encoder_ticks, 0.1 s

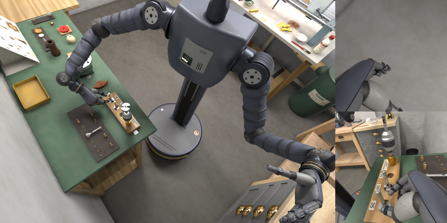R joints 23 58 -42 71 -61 88 125, 357 -339 67, -64 31 -71, 45 89 -1, 12, tips 16 28 125, 16 66 126, 7 44 69, -10 40 60, -22 40 54. L joints 10 31 53 120 90 -68 51, 443 418 512, 53 -84 4, -82 -53 -23, 96, tips 15 12 123, 21 -106 124, 4 -106 125, -13 -107 122, -28 -104 102. Torso joints 800. Base. Camera 657 160 962, -44 -18 -88, -56 82 12
2314,2711,1571,2861,1351,3047,3466,12,16,28,125,16,66,126,7,44,69,-10,40,60,-22,40,54,2160,2396,2647,3410,3075,1278,2625,96,15,12,123,21,-106,124,4,-106,125,-13,-107,122,-28,-104,102,800,0,0,2048

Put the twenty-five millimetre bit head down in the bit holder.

2302,2747,1590,2946,1323,2968,3450,13,16,28,125,16,67,126,7,44,71,-10,40,63,-22,40,57,2160,2395,2647,3409,3075,1278,2624,96,15,12,123,21,-106,124,4,-106,125,-13,-107,122,-28,-104,102,800,0,0,2048
